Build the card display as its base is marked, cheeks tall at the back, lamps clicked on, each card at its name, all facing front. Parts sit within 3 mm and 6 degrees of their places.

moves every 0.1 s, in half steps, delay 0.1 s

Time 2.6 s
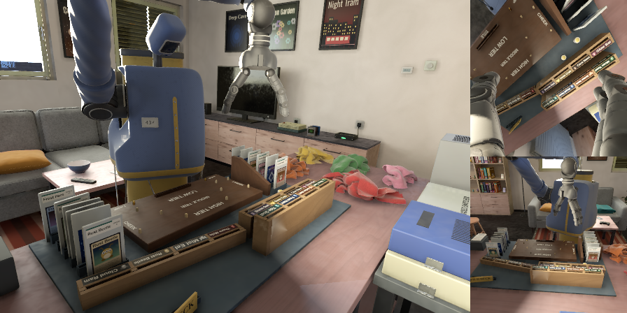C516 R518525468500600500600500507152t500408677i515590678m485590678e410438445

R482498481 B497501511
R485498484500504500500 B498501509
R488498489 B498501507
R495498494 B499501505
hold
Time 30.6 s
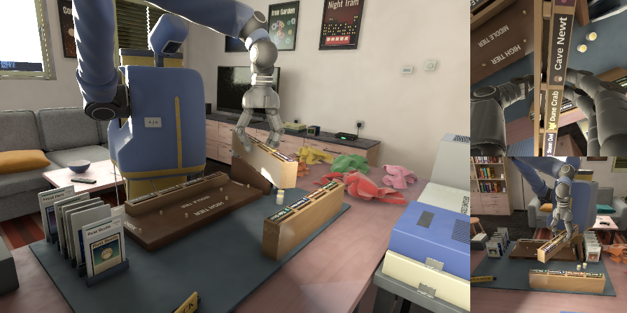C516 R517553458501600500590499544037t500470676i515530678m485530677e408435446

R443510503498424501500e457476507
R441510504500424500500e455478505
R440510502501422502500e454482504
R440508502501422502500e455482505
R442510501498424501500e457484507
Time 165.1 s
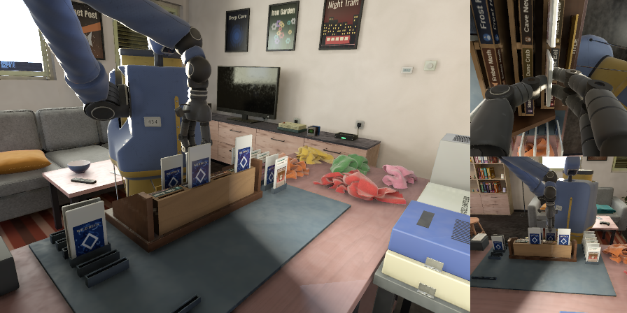C516 R471564475497600503426496567001t500489676i515512678m485513677e377435438

hold
Rt500511495i500489495m500490496
Rt500504499i500496499m500496499
Rt500499500i500501500m500501500
Rt500498500i500502500m500502500
R503500503t500497500i500503500m500503500
Rt500496500i500504500m500504500
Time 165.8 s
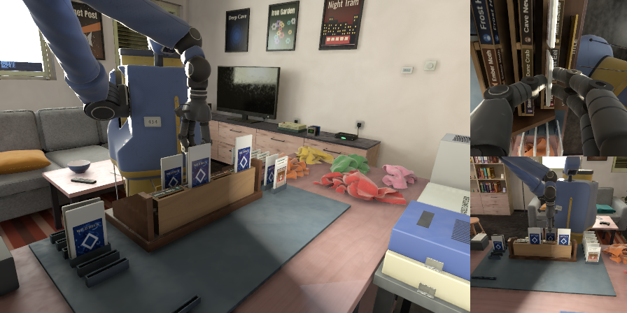C516 R471564475497600503426496567006t500486676i515514678m485515678e377435438

Rt500493500i500506500m500506500
Ri500504500m500504500
Ri500503500
hold
hold
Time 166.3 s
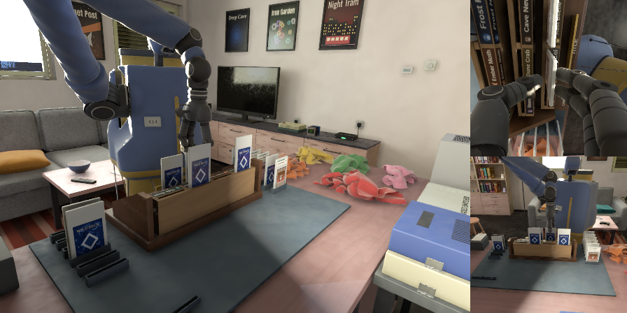C516 R471564475497600503426496567018t500479677i515520678m485520678e377435438

hold
hold
hold
hold
hold
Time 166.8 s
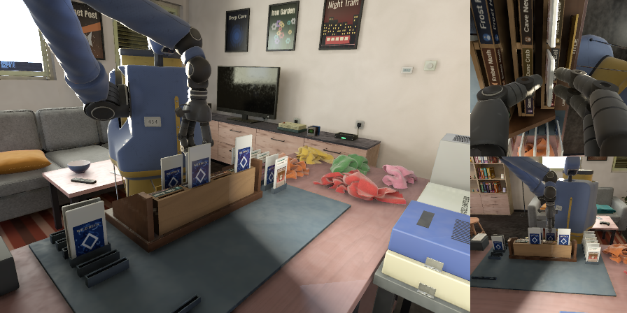C516 R471564475497600503426496567018t500479677i515520678m485520678e377435438

R500476503
R500452503e481476521
R503428507t500504498i500497499m500497499e472464533
R508418517t500501500i500498500m500499500
R525424544497500500500t500506498i500496499m500496499
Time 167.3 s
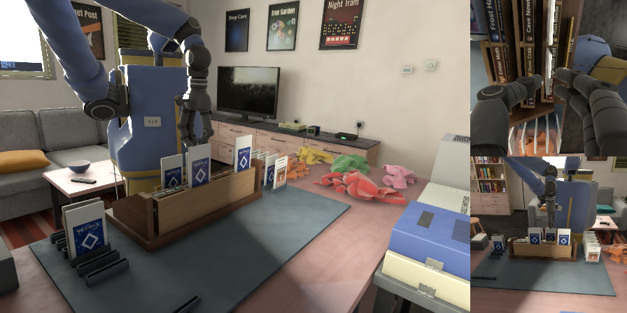C516 R472551477497600503426496567015t500481676i515518678m485518677e372429444

R544440573496500498500t500511496i500492497m500492497
R559472601495500497500t500499501i500501501m500501501e564472538
R566496614495500494500m500503501e583480536
R567510621495500494500e596488536
R567512621497498493500m500502501e600492537
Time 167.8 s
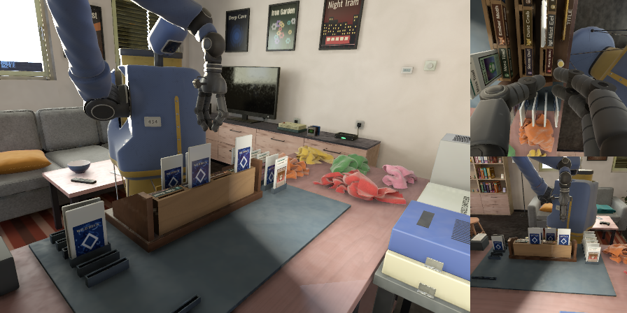C516 R488545504501600498426503567015t500481676i515518678m485518678e390421455

R567512621497498493500e603494545
R567512621497500493500e604494552
R569518619497500493500e606498561
R565528615497500493500e606504564
R552550592498500494500e599516549
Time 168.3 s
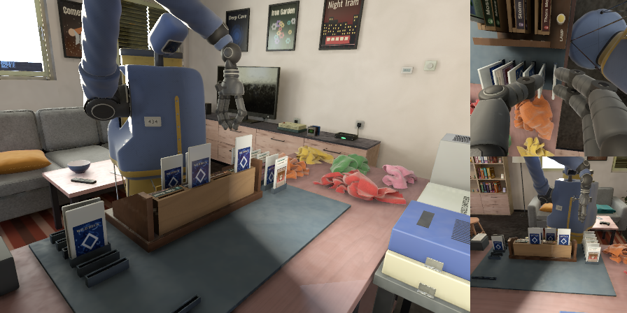C516 R503549531506600494425509566015t500481677i515518678m485519678e418419472

R535568562499500496500
R517564530
R506548513
R501524504
hold
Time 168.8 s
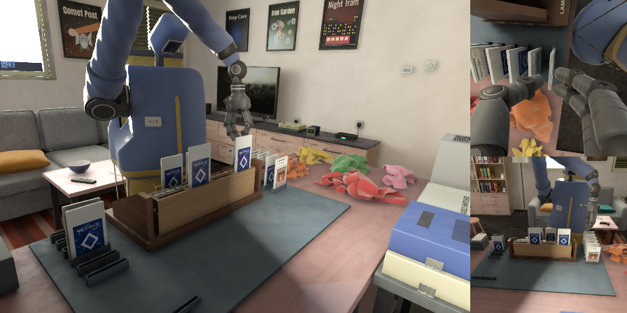C516 R508563540508599493426510566016t500481677i515518678m485519678e433425475

R498498501
hold
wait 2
R500500500
hold
hold
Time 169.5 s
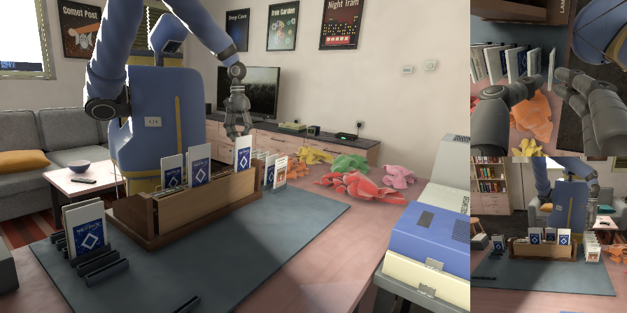C516 R508563539508599493426510566016t500481677i515518678m485519678e433425475

hold
R500518503
R501534502
R501542502
R501540502t500504500i500495500m500495500e524514501
R500534503499498498500t500505500i500494500e521512504
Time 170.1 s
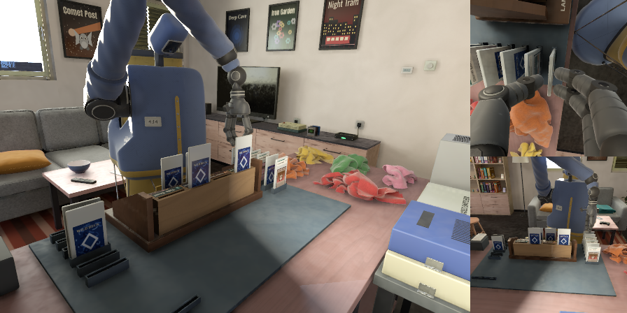C516 R508570539508599493426510566015t500481677i515518678m485519678e438428474

R500526503t500505500i500494500m500494500
R500514503t500505500i500494500m500494500
Rt500505500i500494500m500494500
R500500503t500501499i500498499m500499499
Rt500507496i500494497m500495497
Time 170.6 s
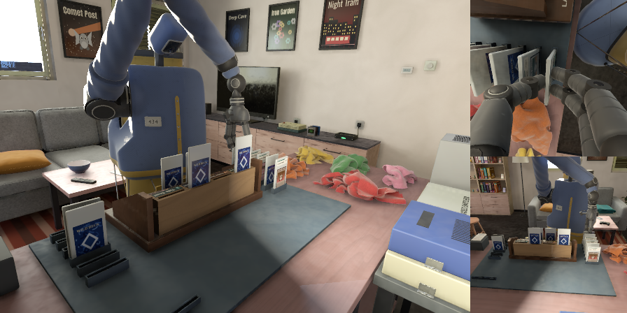C516 R508574539509599493425511565004t500485678i515512679m485512679e440430474

Rt500514493i500490495m500490495
Rt500518492i500487494m500487495
R498494501i500487494m500488495
R500478503m500488495
R501456502
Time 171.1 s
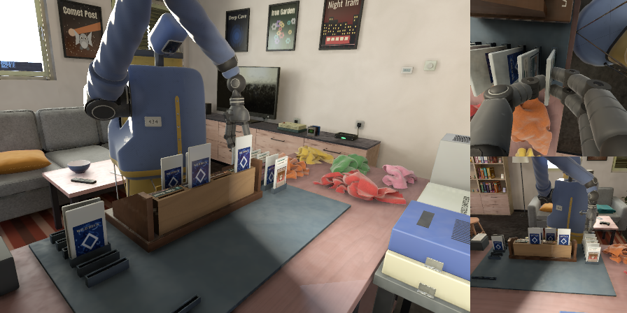C516 R508573540508599493425511565002t500487676i515511678m485511678e439429474

R501430502
R498408501e441458509
R498388501e430450515
R498374494e422450515
R490376472e412458499
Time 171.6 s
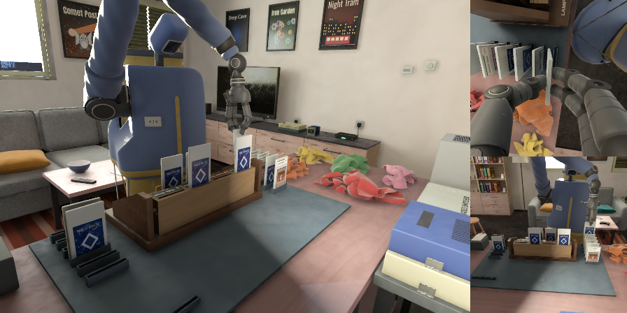C516 R508549539509599493425511565001t500488676i515511678m485512678e423418477

R481388448501500502500e403466488
R469416417501500504500e402480471
R461440395502500506500e403492460
R458460385e405500453
R455468382503502503500e409502458
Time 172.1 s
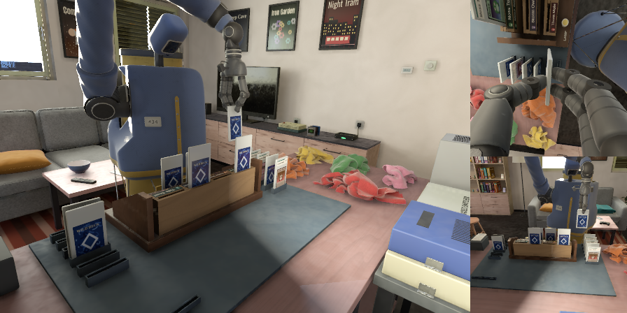C516 R500528517507600495425508565001t500488676i515511678m485512678e398414469

R455470382501500504500e413502465
R455470382501500504500e417502474
R457470383501500504500e424502482
R457470383501500504500
R457470380
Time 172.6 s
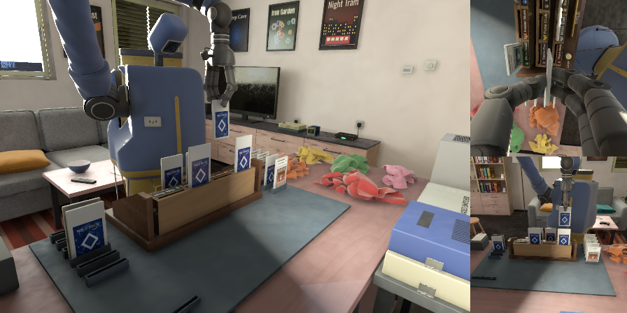C516 R488521485504600498425504566001t500488676i515511678m485512678e375415461

R457470380499500506500
R457470380499502506500e453496505
R458470382501502504500e461494509
R457468380500500503500
R457470380499500506500
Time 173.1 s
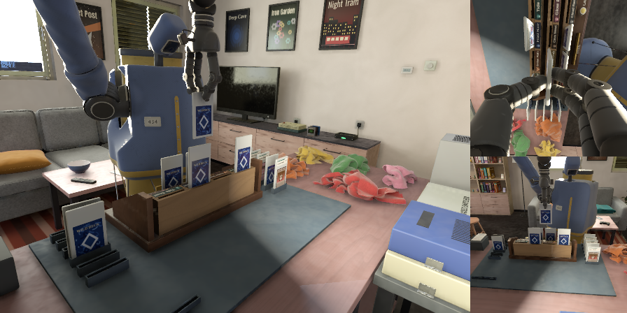C516 R476513454501600501425500566001t500488676i515511678m485512678e362415461

R457470380499500506500
R458476382
R459502389498500504500e500502497
R465534402498500504500e505514481
R477578434498500504500e503532456
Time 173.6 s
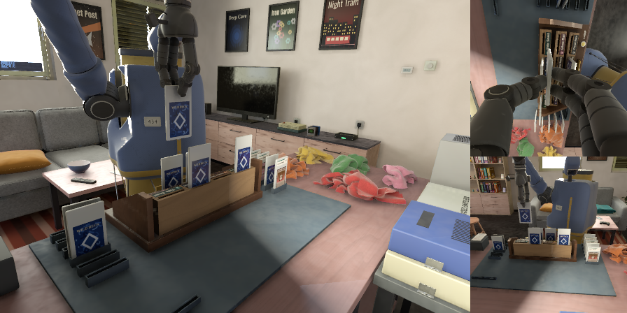C516 R465512424498600503425497566001t500488676i515511678m485512678e359416460

R489608465e499546439
R497614490e498550437
R500600500e498546447
R501572504t500515493i500486494m500487494e500534462
R501546504
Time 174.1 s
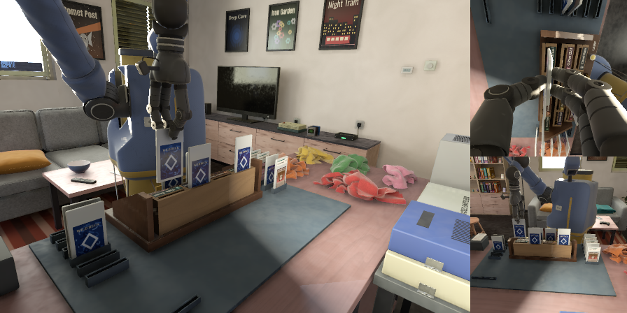C516 R463539419497600502425496566001t500488676i515511678m485512678e359426447

R501520504
hold
hold
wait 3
R501496504
hold
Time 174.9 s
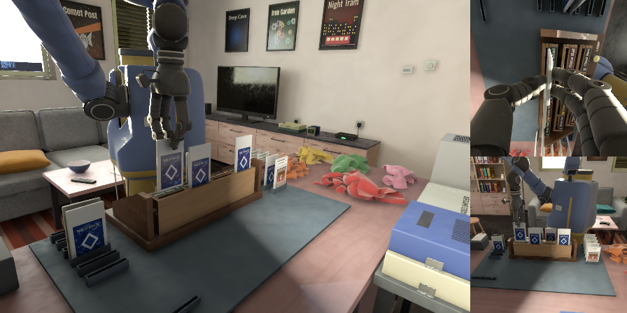C516 R463540419497600502425497566001t500488676i515511678m485512678e359428445

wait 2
R503500503
R504504502
R503508500499500498500
R501510502
R500510503500502497500
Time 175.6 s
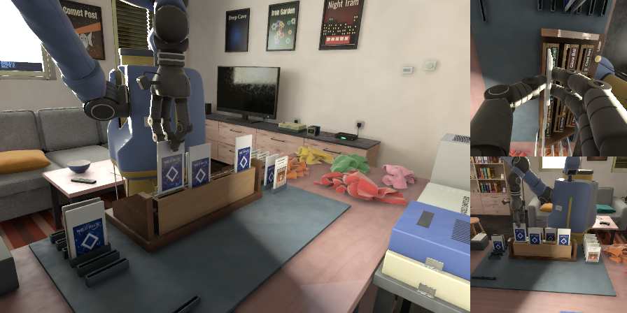C516 R463542419498600501425498566001t500488676i515511678m485512678e359429444

R503508503
R501508502
R503510503
R503510503
R501510504
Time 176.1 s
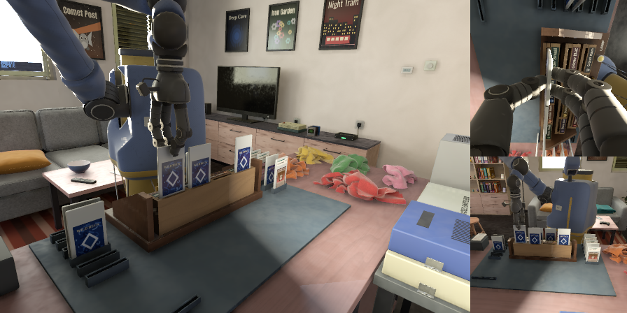C516 R464545419499600502425498567001t500488676i515511678m485512678e358431442

R500508503
R500508503
R501508502
R503508503
hold
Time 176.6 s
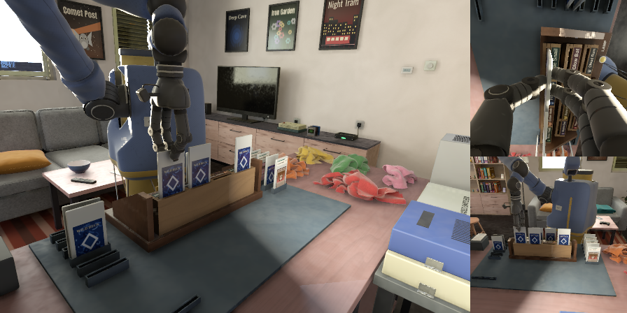C516 R464548419499600502425498567001t500488676i515511678m485512678e358432441

hold
R500498503
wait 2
Rt500513494i500487494
Rt500506498i500494498m500494498
Rt500499500i500501500m500501500
Rt500498500i500502500m500502500
Rt500497500i500503500m500503500
Rt500496500i500504500m500504500
Rt500493500i500507500m500506500
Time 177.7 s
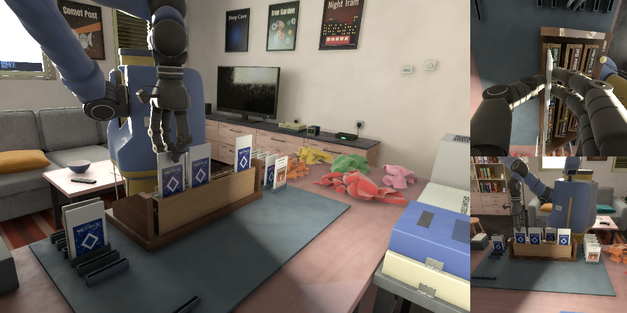C516 R463549419499600502425498567007t500485676i515514678m485514678e358432441

Rt500495500
hold
Ri500501500
hold
hold
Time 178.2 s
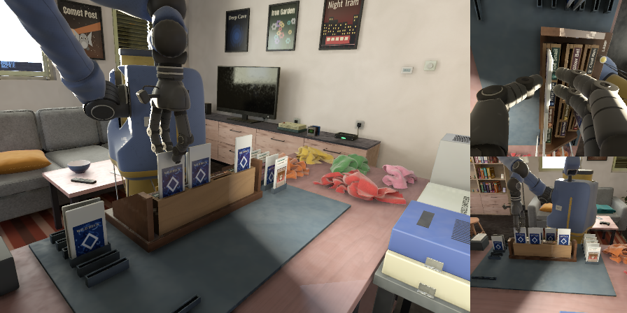C516 R463549419499600502425498567018t500479676i515520678m485520678e358432441

hold
hold
hold
hold
hold
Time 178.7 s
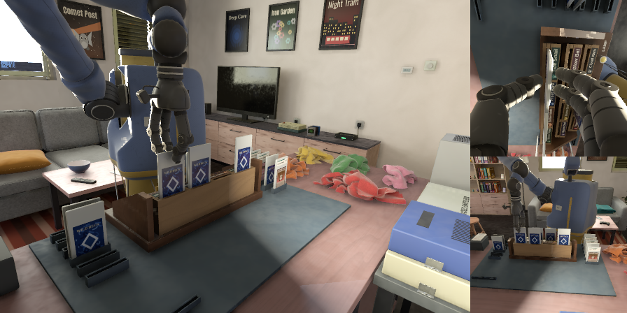C516 R463549419499600502425498567018t500479676i515520678m485520678e358432441

hold
hold
hold
R503478503
R500456503t500503501i500496500m500497500e499480521
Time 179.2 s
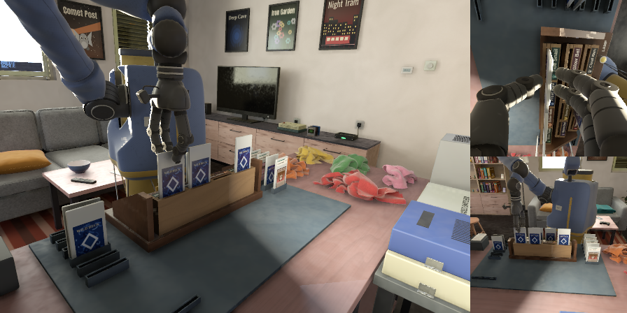C516 R463548419499600502425498567018t500479676i515520678m485520678e358432441

R497434503t500503499i500496499m500496499
R487430500497500500500t500502500i500497500m500497500
R459452487496500498500t500505499i500496499m500496499
R429484475493502495500t500500501i500499500m500500501
R401512464492504493500e393522499
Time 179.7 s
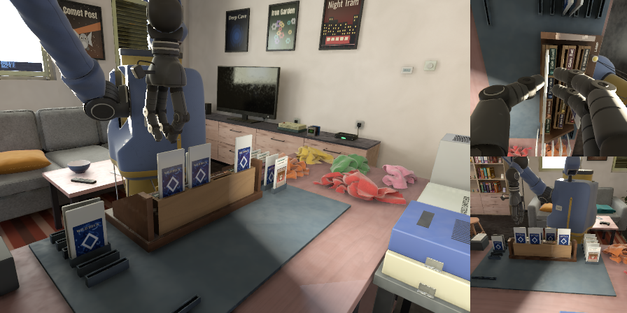C516 R458535417500600500425500567010t500483676i515516678m485516678e348428447

R390528460492504493500i500501500m500501500e382530500
R385536460491504492500t500499500e376540500
R386538461491504492500e375548501
R389544461491504492500e379556503
R396554464492504493500e388568498
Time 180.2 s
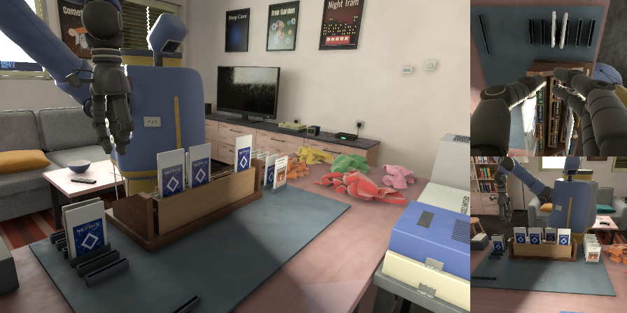C516 R429544406508599492428511569012t500482677i515516678m485516678e316438448

R422566473493504495500e408592472
R452572482e433610449
R478564492e465586454
R493544498498500501500
R501518504
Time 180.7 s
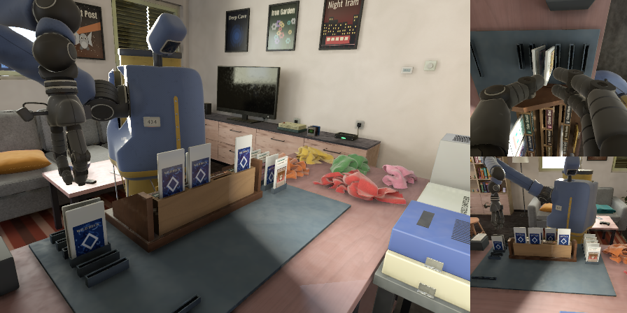C516 R414561399511599489430516570012t500482677i515516678m485516678e301458441

hold
hold
hold
R506512498
R511524494
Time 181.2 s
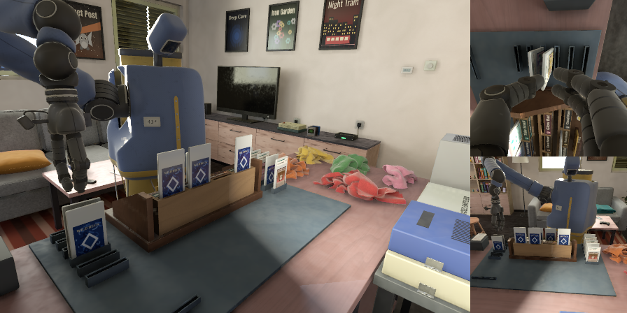C516 R413562400511599488430516570012t500482677i515516678m485516678e301459440

R512530493
R509524495
R504516499
R500510503
R498504507
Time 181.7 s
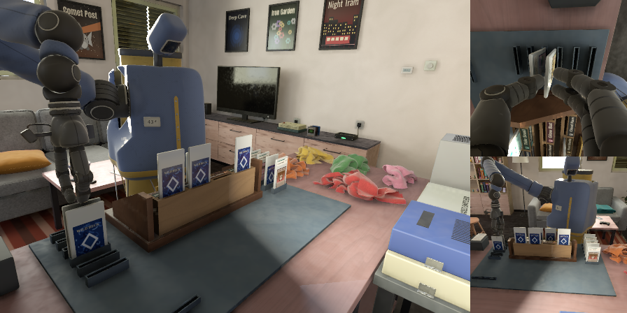C516 R415569398511599488430516570012t500482677i515516678m485516678e303461437

R495500509
R492496512
R490496513
R495498509e491500505
R499504506
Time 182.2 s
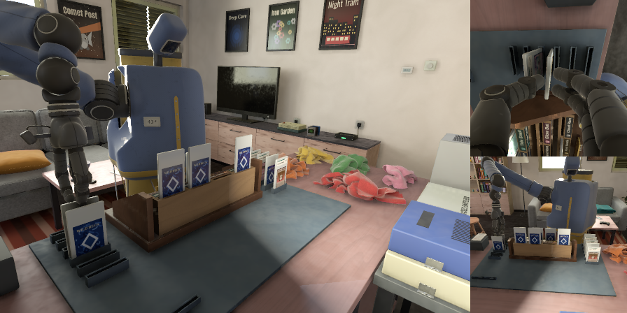C516 R413570400511599488430516570012t500482677i515516678m485516678e301462438

R503508503
R501514502
R500516500
R501516502
R501508502
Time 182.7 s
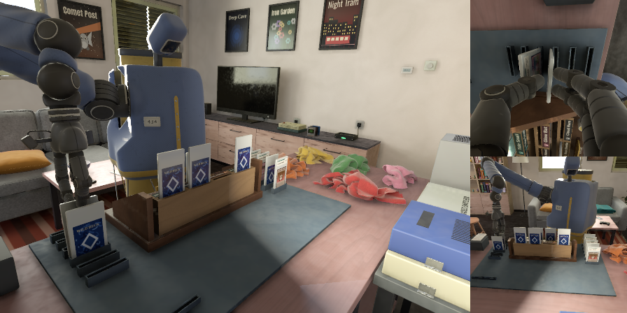C516 R413574400511599488430516570012t500482677i515516678m485516678e302463436

hold
hold
Rt500505500i500495500m500496500
hold
Rt500505500m500496500
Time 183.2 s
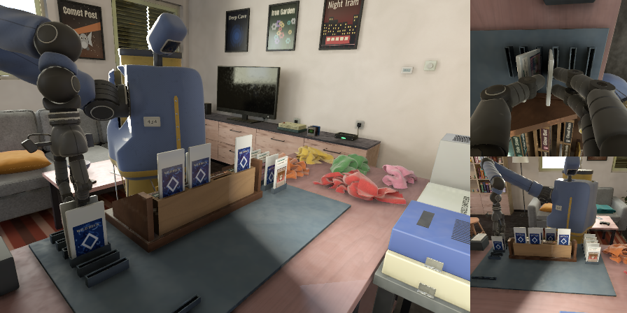C516 R413574400511599488430516570006t500485677i515513678m485514678e302463436

R503498503i500499500m500495500
Rt500501500m500499500
Rt500507497i500494498m500496498
R501498502t500514494i500489496m500492496
Rt500518491i500486494m500488494
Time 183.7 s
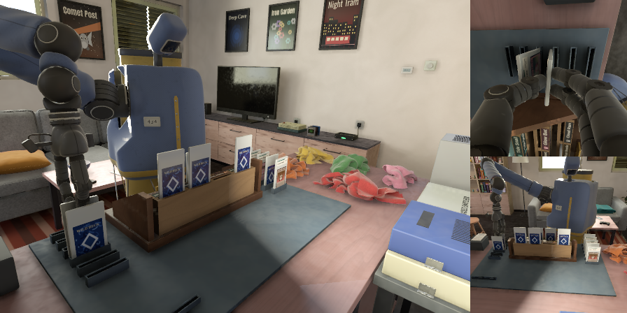C516 R414574400511599488430516570003t500487677i515512678m485512678e302463436

hold
Rm500487495
Rt500516493i500486494
hold
hold
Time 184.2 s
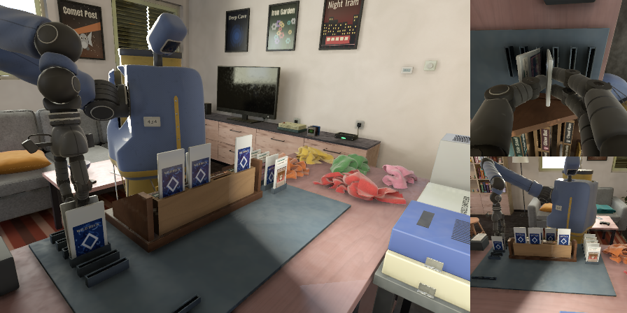C516 R414574400511599488430516570001t500488676i515512678m485512678e302463436

R501474502
R501450502
R501422502e495470525
R501402504e497460531
R503380503e498454535
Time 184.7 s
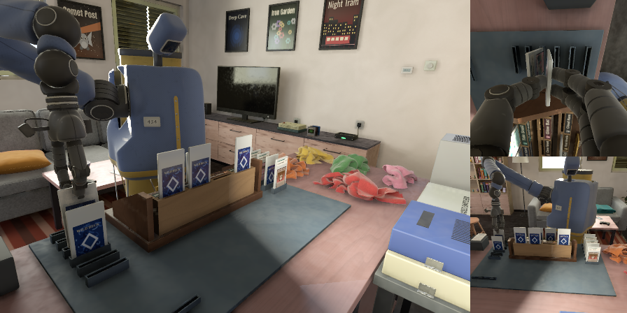C516 R414560400511599488430516570001t500488676i515512678m485512678e301457441

R505368506e505450537
R521370519501500502500e521444535
R540382537503500503500e538438528
R566420562504500505500e560442513
R588456583505498506500e578448501
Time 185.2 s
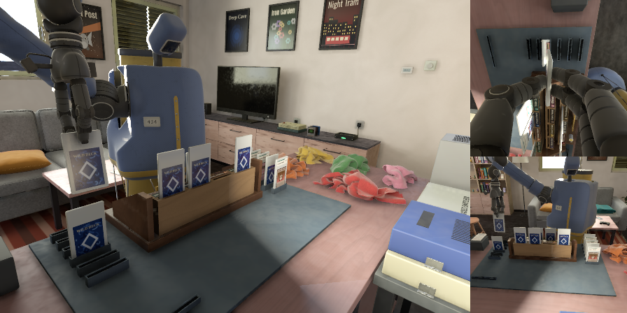C516 R421531407510599489430515570001t500488676i515512678m485512678e308442449

R598486593505498506500e588460491
R601500593505498506500e592466487
R601506596507498505500e597470486
R602506597507498505500e600474486
R602504597507498505500e604478488
